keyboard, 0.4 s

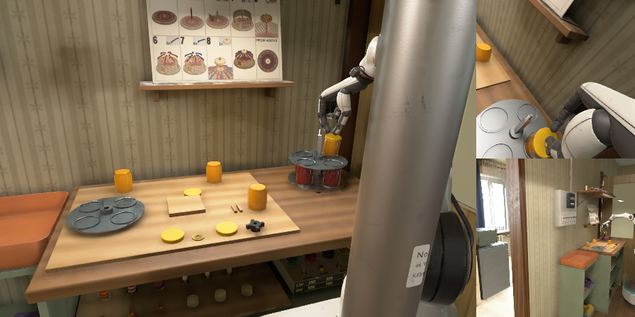R 328 262 1091, -1 100 0, -62 0 79, 0, tips 22 51 173, 23 82 175, 9 60 100, -14 58 89, -30 56 81. Base. Camera 443, 0 32 95, 100 -1 0

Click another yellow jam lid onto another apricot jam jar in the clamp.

> a41 r38 s34 q2 z20 thumb -1 -15 3 index -2 15 4 middle 0 2 6 ring 0 0 3 little -1 0 4
